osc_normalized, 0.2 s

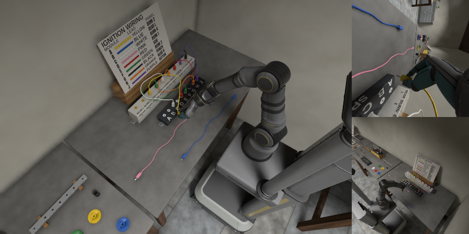R 454 81 964, 68 18 -71, -24 97 1, 2, tips 13 29 104, 13 49 105, 6 38 52. Base. Camera 136 560 1873, 31 -43 -85, -81 -59 1

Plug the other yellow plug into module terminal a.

[0.116, 0.049, -0.007, 0.018, -0.141, 0.020, 0.99, 0.000, 0.000, 0.000, 0.000, 0.000, 0.000, 0.000, 0.000, 0.000, 0.000, 0.000, 0.000]
